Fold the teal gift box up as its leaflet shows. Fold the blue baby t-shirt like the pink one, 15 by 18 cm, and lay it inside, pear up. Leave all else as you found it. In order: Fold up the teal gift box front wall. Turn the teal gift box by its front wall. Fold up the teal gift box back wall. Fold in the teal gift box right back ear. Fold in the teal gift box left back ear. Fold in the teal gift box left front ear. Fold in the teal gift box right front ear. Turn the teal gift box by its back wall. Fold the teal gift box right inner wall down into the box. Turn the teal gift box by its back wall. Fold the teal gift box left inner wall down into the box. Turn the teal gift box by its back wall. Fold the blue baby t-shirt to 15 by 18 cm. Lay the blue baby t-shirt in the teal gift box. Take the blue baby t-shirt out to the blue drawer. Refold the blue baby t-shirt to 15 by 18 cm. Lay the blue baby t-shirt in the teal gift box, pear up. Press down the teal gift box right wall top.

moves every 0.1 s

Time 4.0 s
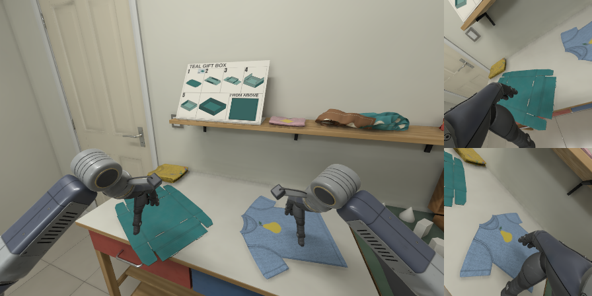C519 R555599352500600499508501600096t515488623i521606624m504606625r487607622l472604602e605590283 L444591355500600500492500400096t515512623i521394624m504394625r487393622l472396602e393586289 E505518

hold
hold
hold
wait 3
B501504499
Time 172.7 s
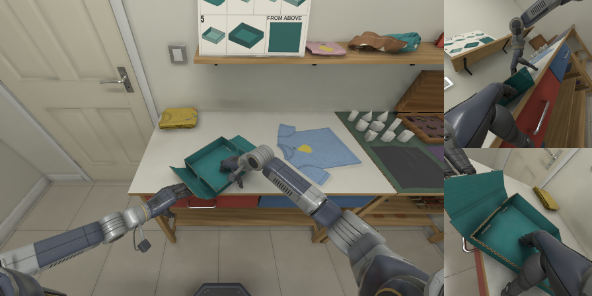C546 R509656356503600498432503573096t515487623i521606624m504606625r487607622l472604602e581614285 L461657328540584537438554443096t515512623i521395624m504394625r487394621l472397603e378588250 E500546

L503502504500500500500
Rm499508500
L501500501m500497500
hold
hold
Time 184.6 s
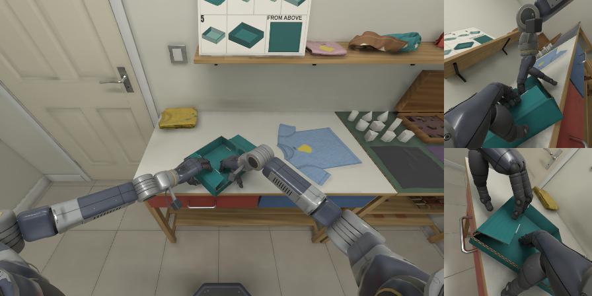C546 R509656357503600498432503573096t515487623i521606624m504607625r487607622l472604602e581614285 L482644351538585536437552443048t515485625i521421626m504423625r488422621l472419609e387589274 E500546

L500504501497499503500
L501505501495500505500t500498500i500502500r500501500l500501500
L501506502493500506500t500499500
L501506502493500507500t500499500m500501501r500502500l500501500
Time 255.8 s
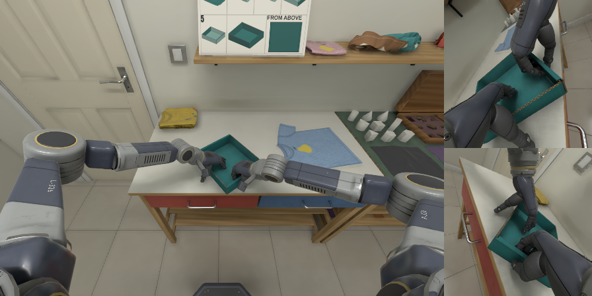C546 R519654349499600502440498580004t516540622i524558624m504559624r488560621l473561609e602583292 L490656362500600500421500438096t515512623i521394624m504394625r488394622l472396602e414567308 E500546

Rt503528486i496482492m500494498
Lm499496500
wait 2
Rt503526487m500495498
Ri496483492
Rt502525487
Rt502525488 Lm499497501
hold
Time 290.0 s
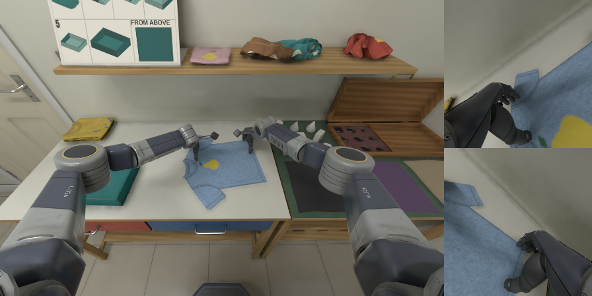C546 R532654403500600501482499598072t515503624i521590625m504590625r488591621l472592608e571581309 L468654391500600501518501402072t515497624i521410626m504409625r487409622l473411609e422578308 E500546

hold
R500502498 L500502499
R500505498 L500505499
R500505498 L500506498
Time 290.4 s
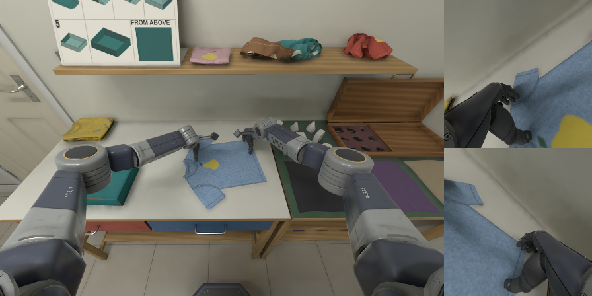C546 R532655403500600501482499598072t515503624i521590625m504590625r488591621l472592608e571582309 L468655391500600501518501402072t515497624i521410626m504409625r487409622l473411609e422578308 E500546

R499504498 L500505498
R499503498 L500504499
R500503498 L500503499
hold
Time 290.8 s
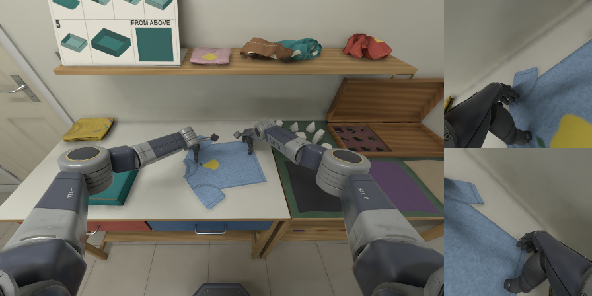C546 R532656403500600501482499598073t515503624i521590625m504590625r488591621l472592608e570583309 L468656392500600501518501402072t515497624i521410626m504409625r487409622l473411609e423579308 E500546

hold
Rt501505500i500498500m500499500r500494500l500495501 Lt500495500i500501500m500501500r500505500l500502500
Rt501514500i500493500m500497500l500495501 Lt501487500i500506500m500503500
R500502498t501522499i500489500m500494499 Lt501478499i500510500m500506500l499501500
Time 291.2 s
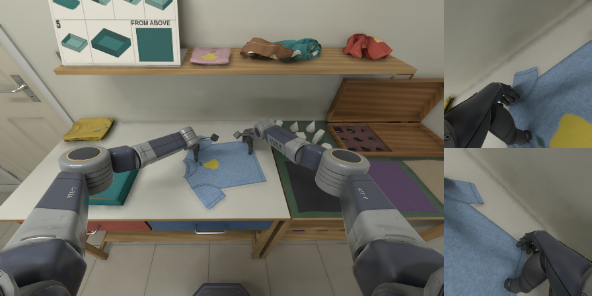C546 R532656404500600501482499598068t515505624i521588625m504590625r488586621l473586610e570583309 L468656392500600501518501402069t515494624i521411626m504410625r487413622l474415610e423579308 E500546

Rt501520499i500490500m500493500r500496500l499499499 Lt501480499i500510500m500507500r500503500l499499499
Ri500492500m500492500r500493500l499497499 Li500508500m500507500r500506500l499502499
Ri500494499m500492500r500490500l499494498 Li500507499m500508499r500509500l499505498
Rt500501500i500495500m500493500r500491500l499493498 Lt500499500m500507500r500510500l499507498
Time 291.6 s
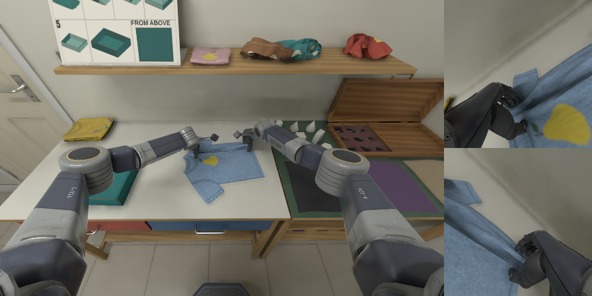C546 R532656403500600501482499598040t516524623i521577625m504580625r488579621l473579610e570583309 L468656392500600501518502402041t516476623i521421625m504419625r487420622l473420610e423579308 E500546

Rm500495500r500493500l500494499 Lt500501500m500505500r500508500l499506499
Rt500499500i500498500m500497500r500495500l500496500 Li500502500m500503500r500506500l500504500
Rt500497501i500499500m500499500r500498500l500499500 Lt500503500i500500501m500501500r500502500l500502500
Rt500493501i500504500m500504500r500505501l500505501 Lt499508501i500496500m500497500r500495500l500496501
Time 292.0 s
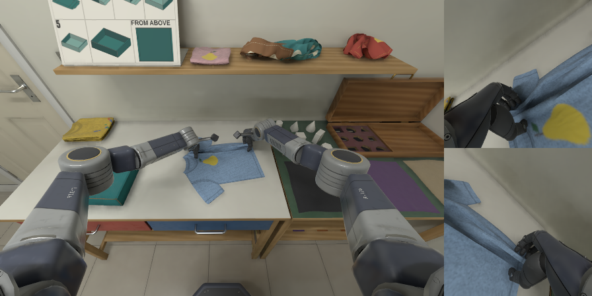C546 R532656403500600501482499598036t516523623i521574625m504575625r488571621l473573609e570583309 L468656392500600502518502402037t516476623i521425625m504424625r487428622l473426609e423579308 E500546

Rt499488501i500509500m500508500r500512500l500512500 Lt499513501i500492500m500493500r500489500l500489500
Rt500486500i500510500m500509500r500512500l501509500 Lt499513501i500491500m500492500r500488500l501491500
Rt500487500i500507500l500507499 Lt500513501i500493501m500493501l500494499
Rt500489500i500503500 Lt500511501l500497500
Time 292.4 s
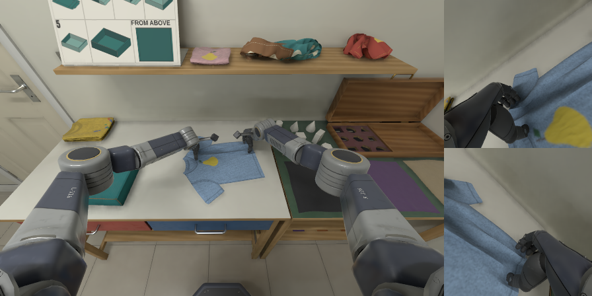C546 R532656403500600501482499598057t515512624i521584625m504584625r488584622l473585609e570583309 L468656392500600501518501402056t515487624i521416625m504416625r487416622l473415609e423579308 E500546

Lt500509500i500497500m500499500
Rt500495500m500500501r500501500 Li500499500l500499500
Rt500505500i500498500r500495500l500495500 Lt501500500i500499500r500504500l500504500
Rt501515500i500494500m500497500 Lt501485499i500506500m500504500
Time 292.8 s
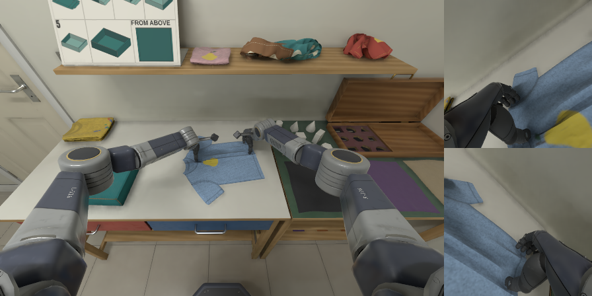C546 R532656403500600501482499598062t515507624i521584625m504584625r488584622l473585609e570583309 L468656392500600501518501402064t515493624i521414626m504415625r487416622l473415609e423579308 E500546

Rt501524498i500490500m500495500 Lt502469496i499514499m500508499
Rt502525496i499488499m500493499r500498500l500498500 Lt504456489i499522497m500512498r500502500l500501500
Rt501518497i500490499m500493499r500495500l500495500 Lt503465489i500521496m500514498r500507500l500506500
Rt500506499m500494499r500492500l500493500 Lt501485495m500512499r500511500l500511500
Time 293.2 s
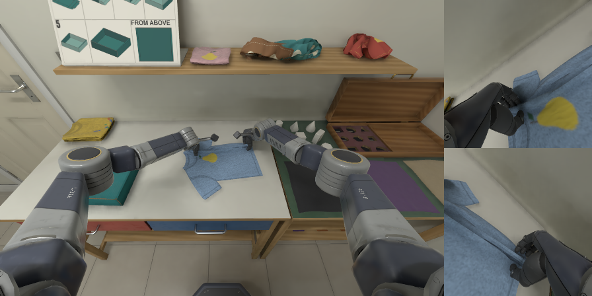C546 R532656403500600501482499598027t516533621i521572625m504577624r488578622l473580609e570583309 L468657392500600501518501402008t518453616i520433623m504427623r487421622l473419609e423579308 E500546

Rt499498501m500495500r500492500l500492500 Lt499503503i500505499m500508500r500513500l500513500
Rt499495502r500493500l500494500 Lt498510505i500502501m500504501r500510500l500510500
Rt499495502i500500501m500498501l500496500 Lt498511505i500501501r500507500l500506500
Rt500495502i500501501m500500501r500499500l500499500 Lt499510503i500499501m500499501r500502500l500502500
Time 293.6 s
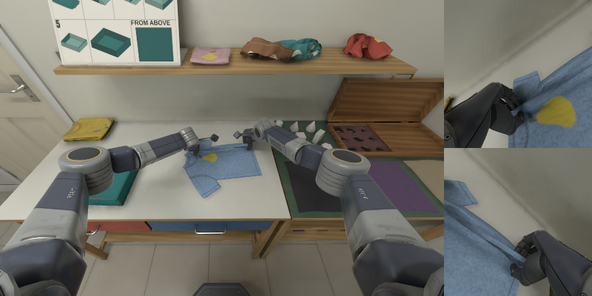C546 R532656403500600501482499598025t516531623i521570625m504573624r488569622l473571609e570583309 L468656392500600502518502402010t516460621i521436624m504435624r487435622l473433609e423579308 E500546

Rt500491502i500504501m500502501r500504500l499504500 Lt499513503i500494501m500494501r500495500l500495500
Rt500487501i500507500m500505500r500509500l499508500 L500502498t499519503i500488501m500489501r500489500l500488500
Rt499486501i500508500m500505500r500509500l500509500 Lt499519502i500487501m500488501r501489500l500487500
Rt499487501i500506500m500505500 Lt499518502i500489501m500490501r500491500
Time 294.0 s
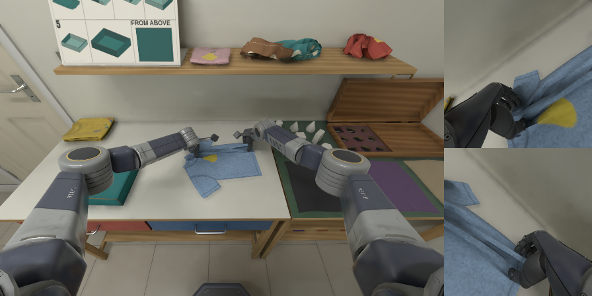C546 R532656403500600501482499598039t515522624i521576625m504576625r488577622l472578609e570583309 L468656392500600502518502402035t515475623i521426625m504425625r487426622l473422610e423579308 E500546

Rt499490500m500502500 Lt500515501i500493501m500494501
Rt500492500i500501500 Lt500511500m500496500r500498500
Rt500494500 Lt501508500
Rt500500501i500497500m500498500r500498500l500498500 Lt501500500i500502500m500502500r500502500l500502500
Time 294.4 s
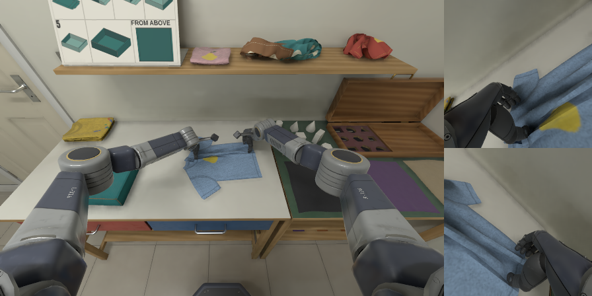C546 R532656403500600501482499598050t515514624i521579625m504578625r488579622l473581609e570583309 L468656392500600501518501402054t515488624i521420626m504420625r487421622l473419610e423579308 E500546

Rt501511500i500495500r500495500l500495500 Lt501485499i500506499m500503500r500504500l500504500
Rt502523496i499489498m500495499 Lt502469495i500514498m500507499r500504500
Rt503533491i499485497m500493498r500496500l500496500 Lt504457486i500521495m500511497
Rt502523494m500492499r500495500l500495500 Lt503468489i500518496m500511498r500505500l500505500
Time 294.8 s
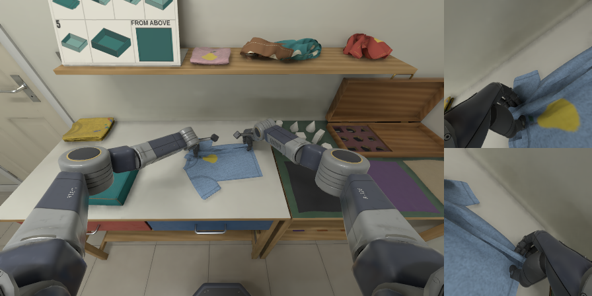C546 R532657403500600501482499598021t516535621i520568624m504573624r488574622l473576609e570583309 L468656392500600501518501402015t517460619i521433624m504427624r487425622l473423610e423580308 E500546

Rt500506499i500495500r500493500l500494500 Lt501489496i500510498m500509499r500508500l500508500
Rt499494503m500497501r500493500l500493500 Lt499503503i500504500m500504501r500508500l500508500
Rt499492504i500500501m500498501r500494500l500494500 Lt499508504i500503500r500507500l500507500
Rt499493503i500501501r500496500l500495500 Lt498509504i500502500m500501501r500505500l500505500
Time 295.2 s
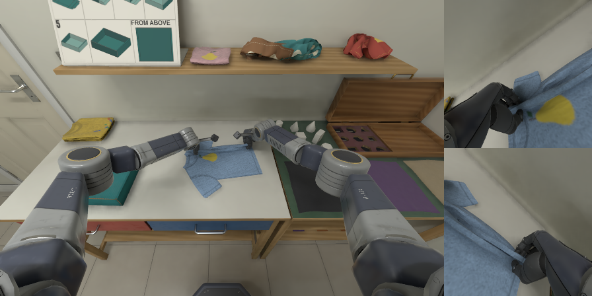C546 R532657403500600501482499598012t516538621i520563624m504567624r488566622l473568609e570583309 L468657392500600502518502402005t517456619i521437624m504435624r487434622l473432610e423580308 E500546

Rt499494502r500498500l500498500 Lt499508503i500500501m500499501r500502500l500502500
Rt499492502i501504501m500502501r500503500l499503500 Lt499510503i500496501m500497501r500497500l500497500
Rt499488502i501507501m500504501r500507500l499507500 Lt499515503i500492501m500494501r500493500l500493500
Rt499488502i500508501m500505501r500508500l500508500 Lt499515502i500491501m500493501r500492500l500492500
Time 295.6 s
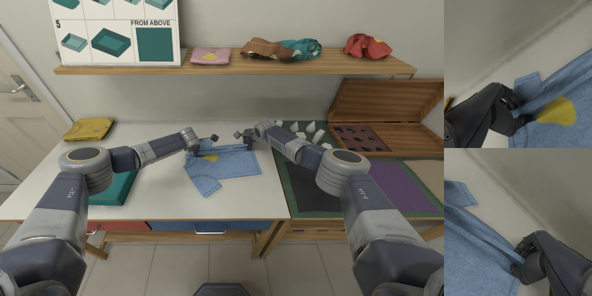C546 R532656403500600501482499598021t515531623i521566625m504568625r488567622l472569609e570583309 L468656392500600502518502402018t516467623i521435624m504433624r487433622l473431610e423579308 E500546

Rt500488502i500507501m500505501 Lt499514502i500492501m500494501
Rt500490501i500505500 Lt500511501i500494501m500496501
Rt500491501i500503500m500503500 Lt500509501m500497501
Rt500492501i500502500m500502500 Lt500508501
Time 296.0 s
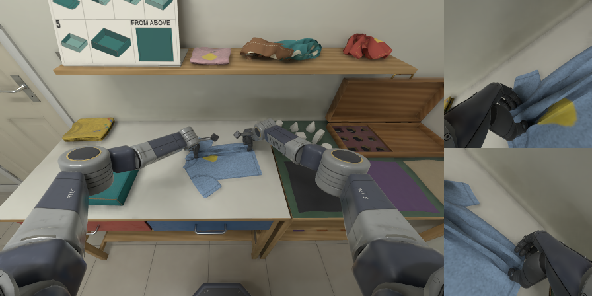C546 R532656403500600501482499598035t515522624i521573625m504573625r488572622l473574609e570583309 L468656392500600502518502402036t515478624i521427625m504427625r487428622l473426610e423579308 E500546

Ri500499500
Rt500498500i500500501r500498500l500498500 Lt500502500m500499500r500502500l500502500
Rt500506499i500497500m500499500r500496500l500496500 Lt501493499i500504499m500502499r500505500l500504500
Rt501513498i500495499m500497500 Lt501486498i500507499m500504499
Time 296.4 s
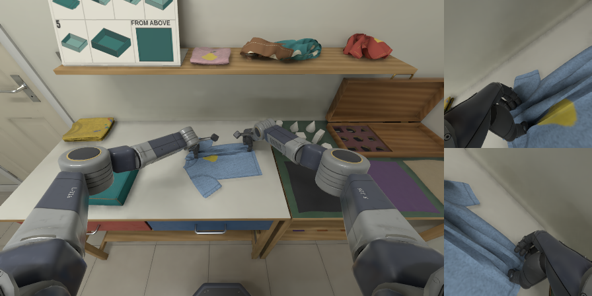C546 R532656403500600501482499598035t515523624i521572626m504573625r488570622l473572609e570583309 L468656392500600501518501402035t515478624i521428625m504428625r487431622l473428610e423579308 E500546

Rt501515497i500493498m500496499 Lt502479495i500511498m500506499
Rt501512498m500496499r500498500l500498500 Lt502481495i500509498m500505499l500502500
Rt500503500r500497500l500497500 Lt501492498i500505499r500503500l500504500
Rt499498501i500500501m500499501 Lt499503502i500501501m500502501r500504500l500504500
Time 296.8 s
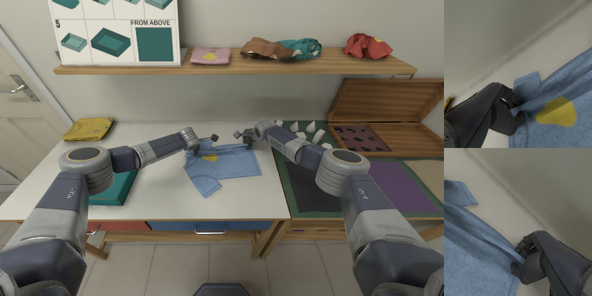C546 R532656403500600501482499598018t516535622i521567624m504569624r488567622l473569609e570583309 L468657392500600502518502402009t517459620i521437623m504433623r487434622l473432610e423579308 E500546

Rt499496501m500499501r500497500l500497500 Lt499507503i500499501l500504500
Rt499495502 Lt499507503i500499501r500503500
Rr500498500l500498500 Lr500503500l500503500
Rm500499500r500498500l500498500 Lt499504502i500499501
Lm500501501l500502500
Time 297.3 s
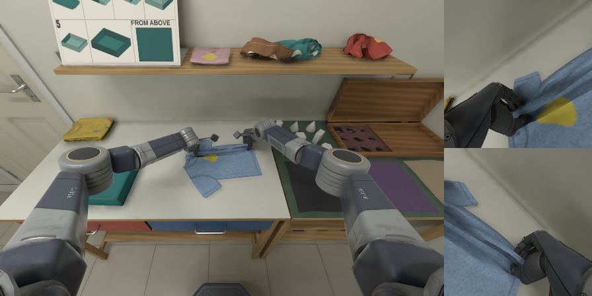C546 R532656403500600501482499598020t515533623i521567625m504568625r488563622l473565609e570583309 L468656392500600502518502402016t515466623i521436625m504435625r487438622l473436610e423579308 E500546

Lr500501500
Rt500496501 Lt500504501i500498501
Rt499486503i500510502m500509502r499511502l498510501 L500502498t499514503i500489503m500490502r500489502l498490501
R500501498t499469503i500522503m500525502r500525502l497525499 Lt499531503i500472503m500476502r500472502l498475500
Rt500463501i500532500m500530501r500531501l499529497 Lt500536501i500466500m500470501r500467501l499467495
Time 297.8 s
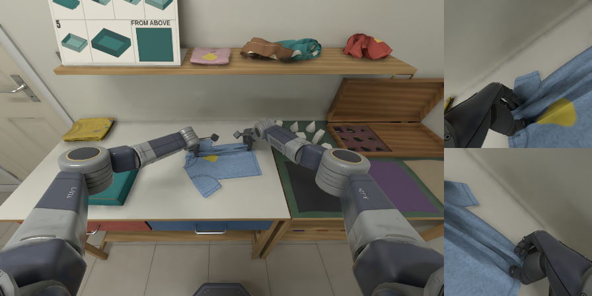C546 R532656404500600501482499598040t515522626i521578627m504578627r487575624l471577610e570583309 L468656392500600502518502402038t514478626i521425628m504425627r487427624l471425611e423579308 E500546

Rt500466497i500525498m500524499l501522495 Lt501534496i500470496m500476499r501476499l501478495
Rt501474494m500514498r500517498l502511496 Lt501526494i500481495m500477496r500484497l502488495
Rt500483495m500505499r500509498l501506497 Lt501519494i500494498m500482496r500491498
Rt500489496 Lt501513496i500501501m500484497l501497499
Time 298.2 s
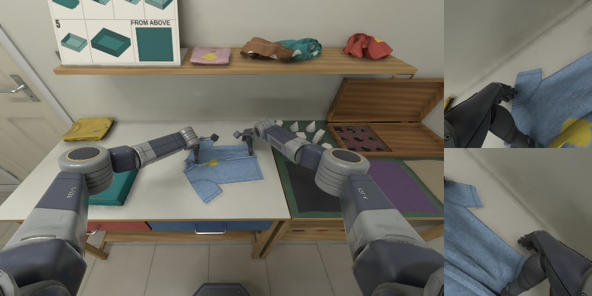C546 R532656403500600501482500598096t516486622i521603625m504602625r487601622l472599605e570583309 L468656391500600501518501402096t515513622i521394624m504394624r488399622l472402605e423579308 E500546

Rt500496498r500502499 Lm500497499
Rt500500499 Lt500502499i500503501m500506502l500499500
Rt500503501 Lt500498500m500508502l499498499
Rt501505502 Lt500495501i500501500
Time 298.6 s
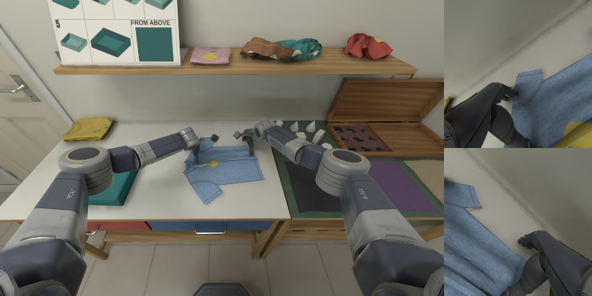C546 R532657403500600501482499598096t515483621i521603625m504602625r487603622l472601604e570583309 L468657391500600502518502402096t516518620i521398625m504395625r487397622l473399604e423579308 E500546

Rt500508503 Lt500493503
Rt500508503 Lt500493503
Rt500508503 Lt500494502
Rt500507502 Lt500495502
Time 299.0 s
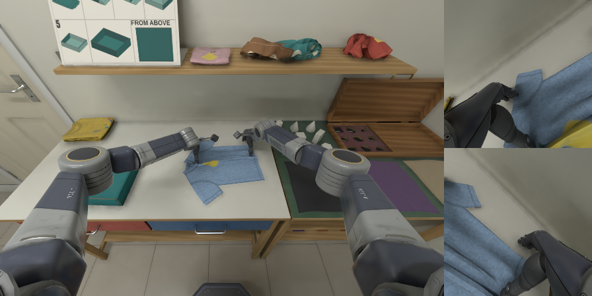C546 R532656403500600501482499598096t516488623i521603625m504602625r487603622l472602604e570583309 L468656391500600502518502402096t516512623i521401626m504397625r487397622l472398604e423579308 E500546

Lt500495502i500497499
Rt499506501 Lt499496501i500496498m500501500
Lt499496501
Lt499495501i500498499m500503500r500506500l500504502
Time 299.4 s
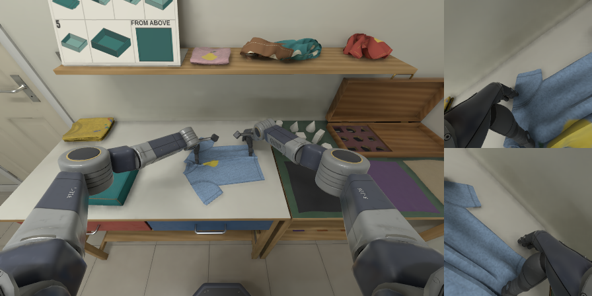C546 R532656403500600500482500598095t515492624i521603625m504602625r487603622l472602604e570583309 L468656391500600501518501402095t515509624i521401626m504397625r487397622l472398604e423579308 E500546

Lt500491502i500501500m500504500
R500500499 L499501499t500490503
R500497499 L499497499t500494502l500501500
R500493499i500498500m500499500r500499500l500499500 L499493499t500495502r500501500
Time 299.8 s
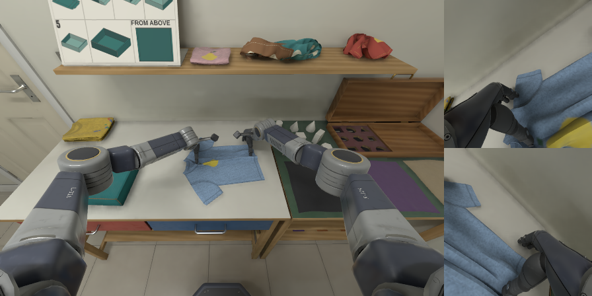C546 R532656403500600500482500598094t515494624i521603625m504602625r487603622l472602604e570583309 L468656391500600501518501402084t515502626i520405627m504401625r488403622l472404607e423579308 E500546

R500489499 L500490499e500493502
R500488498t500502501i500498500m500496500r500496500l500498501 L500489499t500494501i500499500m500502501
R500492497t500504501m500499500r500494500l500497502 L500492498t500481502i500506501m500506501
R500497496500501501500t500512501i500495501m500498500 L500496497500501500500t500507498i501493498m500503500
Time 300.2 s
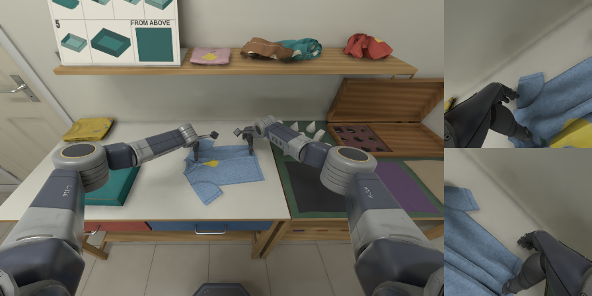C546 R532653403500600501482499598088t515497625i521600625m504600625r487599621l472599605e572581309 L467653391500600501518501402074t515494627i520407628m504404626r488404622l473407608e422577308 E500546

R500499495t500501499i500495500m500496500r500497500l500499500 Lt500510497i501494497
R500499495500501500500t500501500i500497500m500498500r500497500l500497501 L500499498500501500500t500512497i500495498m500502500r500503500l499499500
R500499495t501514500i500491501m500493500r500496500l500497501e501497500 Lt500502498i500502499
R500499495t500501500i500497500m500495500r500495500l500497501e501497500 L500499497500501500500t500497500i500504500m500505500r500504500l500501501
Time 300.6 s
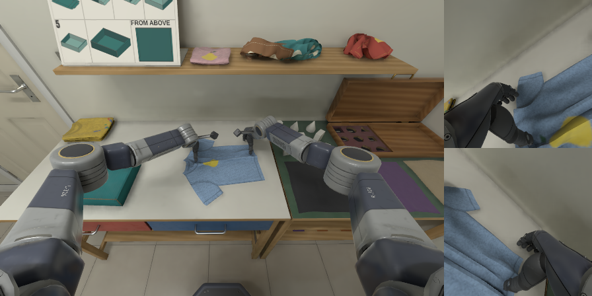C546 R532653401500600501483499599076t515504626i521594626m504596625r487594621l473593608e574580308 L468652390500600501517501401082t515502625i521403626m504407626r488406622l472406608e421577307 E500546

R500499495501501500500t500498499m500495500r500496500 Lt500496500i500504500r500504500
R499499495t500496499i500501499m500495500r500495500l499498501 L500500497t500495500i500504500m500505500r500504500l500504501
R500499495500501500500t500499499i500498499m500495500r500496500l499500500 L500500497500501500500i500504500r500504500l500503501
R500499495t500502500i500497500m500495500r500495500l499498500 Lt500496500i500504500m500505500r500504500l500505501
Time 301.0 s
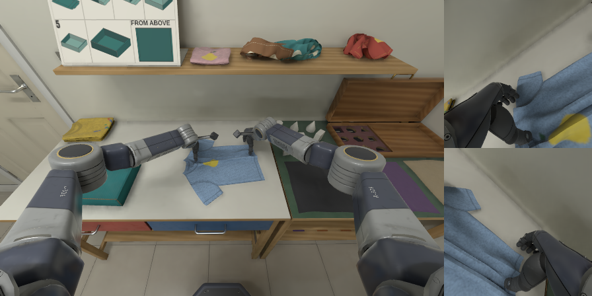C546 R532653400500600501485499599070t515505625i521590626m504589625r487588621l473588609e576579308 L468652390500600501515501401071t515497625i521409625m504412626r488411622l473410609e420577307 E500546

R500499496500501500500t500503500i500496500m500495500r500496500 L500499498t500496500i500504500m500504500r500504500
R500499496500501500500i500495500m500495500r500495500l499499499 L500499497500501500500t500496500i500508500m500505500r500505500l500505500
R500499495m500495500r500496500l499502499 Lt500496500i500505500m500504500r500505500
R500498495500501500500t500506500i500495500m500495500r500495500l499499498 L500499498t500496500i500504500m500505500r500505500l500504500
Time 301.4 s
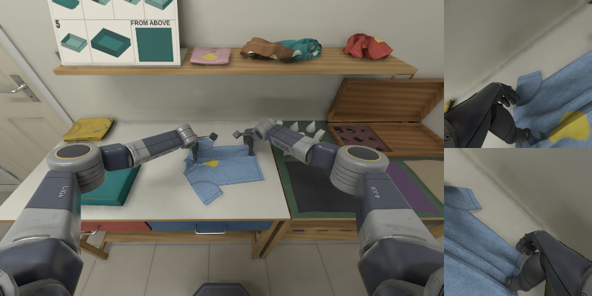C546 R532653398500600501486499599062t515507625i521585625m504583625r488583621l473583611e577579308 L468652389500600501514501401060t515492625i521416625m504418626r488417622l473416609e420577307 E500546

R499498495t500509500i500495500m500495500r500496500l499498498 L501499497501501500500t500496500i500505500m500504500r500505500l500503500
R499499495t500510500i500495500m500495500r500495500l499507498 Lt500492500m500505500r500505500l500505500
R500499496500501500500t500503500i500495500m500496500r500496500 L500499498500501500500t500496500i500505500m500505500r500505500
R500499496t500504500i500495500m500495500r500495500 L500499497t500493500i500505500m500505500r500505500l500505500
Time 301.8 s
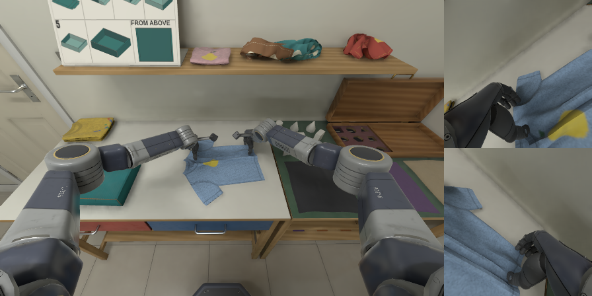C546 R532652397500600501487499599046t515516625i521579625m504577625r488577621l472589609e578579307 L468652389500600501513501401048t515485625i521421626m504424626r488423622l473421609e419577307 E500546

R500499495500501500500t500504500i500495500m500496500r500495500 L500499497500501500500t500496500i500505500m500504500r500505500l500504500
R500499495i500495500m500495500r500495500 Lt500496500i500505500m499506500r500506500l500505500
R500499495t500505500i500495500m500496500r500496500 L500499498500501500500t500496500i500505500l500504500
R500499495500501500500t500505500i500495500m500495500r500495500 L500499497t500495500i500506500m500506500r500505500l500505500
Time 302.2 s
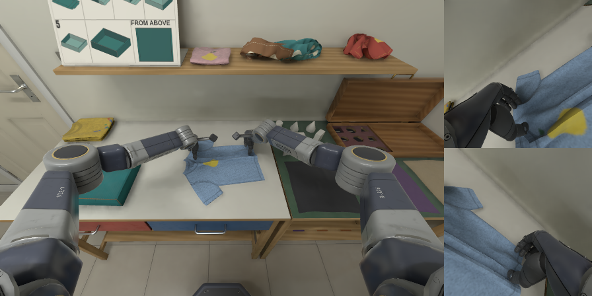C546 R532652395500600501488499599036t515520625i521573625m504571626r488571621l472590609e580578307 L468652388500600501512501401037t515481625i521427626m504430626r488429622l473427609e418577306 E500546

R500499495t500505500i500495500m500495500r500496500 Lt500495500i500506500l500504500
R500500496t500504499i500497500m500499500r500497500l500499500 L500500498500501500500t500495500
R500503497t500513497i500493499m500496499 L500503498t500497500i500501500r500502500l500502500
R500506498t499502500i500498500m500499500l500496500 L500506498t500492498i500505499m500503499r500507500l500507500
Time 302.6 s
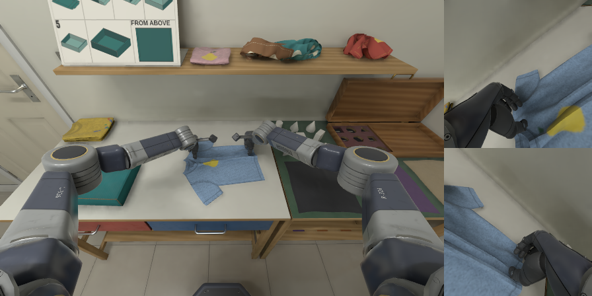C546 R532653394500600501489499599024t516528624i521567625m504567625r488567621l472589609e580579306 L468653388500600501510501401027t515475625i521433626m504434626r488433622l473431609e418577306 E500546

R500507499t500507498i500496499m500497499l500488500 L500507499t500498500i500501500m500500499r500500499l499500500
R500507499t500496501i500501500m500501500l500482500 L500507499m500499500r500498500
R499506498l500486500 L500505499l500497500
R499504498l500492500 L500504499r500499500
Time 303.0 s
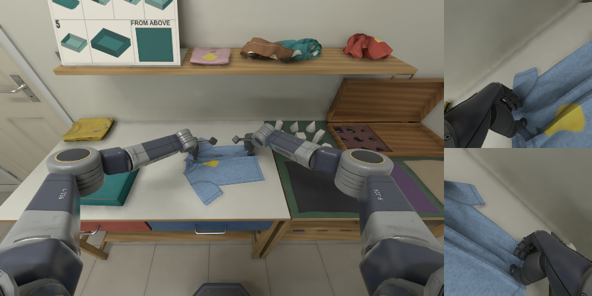C546 R532656394500600501489499599020t515530624i521565625m504566625r488567621l472572609e579581306 L468656388500600501510501401024t515473625i521435625m504434625r488433622l472431609e419579306 E500546

Rt500497501 L500503499
R500502499 L500503498i500499500
Rt500496501
Li501498500
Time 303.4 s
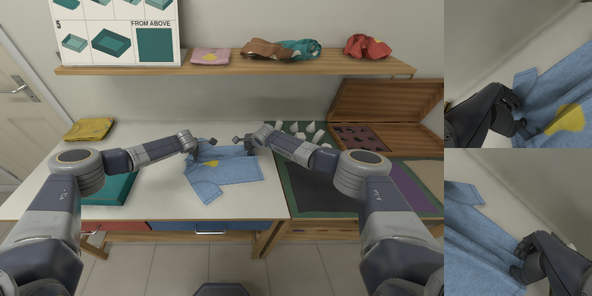C546 R532656395500600501489499599022t515529624i521566625m504566625r488567621l472569609e579581307 L468656388500600501510501401023t515472624i521434625m504434625r488433621l473431609e419579307 E500546

hold
R500502498t500496500 Lt499500500
Re498498502
Rt500495501
hold
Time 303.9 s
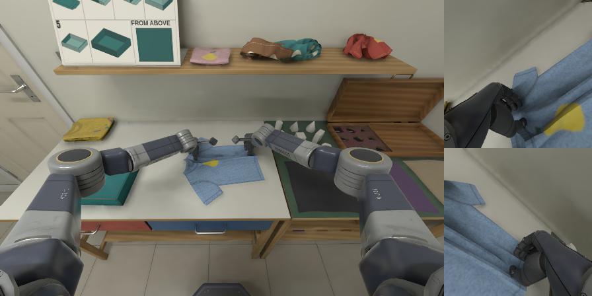C546 R532656395500600501489499599023t515528624i521566625m504566625r488567621l472569609e579580307 L468656388500600501511501401024t515472624i521434625m504434625r488433621l473431609e419579307 E500546

Rt500501500i500499500r500495500l500495500
Rt501514496i500493498m500496499r500494500l500494500 Lt500495500i500504500m500505500r500505500l500505500
Rt503528489i500486495m500492497
Rt505537482i499480493m500489496 Lt500495500m500505500r500505500l500505500
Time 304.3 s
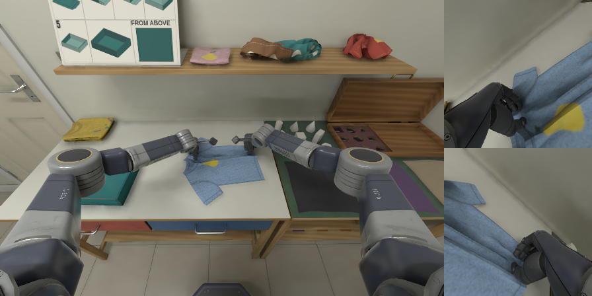C546 R532656395500600501489499599005t516541620i521559623m504562624r488562621l472564609e579580307 L468656388500600501511501401018t515470625i521436625m504437625r488437621l473435609e419579307 E500546

Rt504527486m500491497r500498500l500498500 Lt500495500i500504500m500505500r500505500l500505500
Ri499484494m500494498r500498500l500498500 Lt500495500i500504500m500505500r500505500l500505500
Rt503519489i500481492m500494498r500497500l500496500 Lt500495500i500504500m500505500r500505500l500505500
Rt503518490i500479492m500492498r500496500l500496500 Lt500495500i500504500m500505500r500505500l500505500
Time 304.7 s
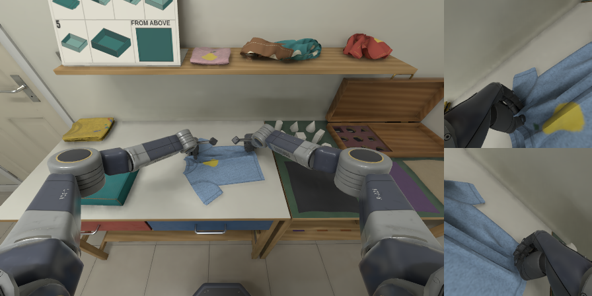C546 R532657395500600501489499599000t517551617i520560624m504558623r488559621l472561609e579580307 L468656388500600501510501401008t515465625i521440625m504443625r488443622l473441609e419579306 E500546

Lt500495500i500504500m500505500r500505500l500505500
Rt502519489i498478491m501492497r500497500l500497500 Lt500494500i500504500m500505500r500505500l500505500
Rt502520488i498477490m501491496r500497500l500497500 Lt500494500i500505500m500505500r500505500l500505500
Rt503521488r500497500 Lt500492499i500505500m500506499r500505500l500505500
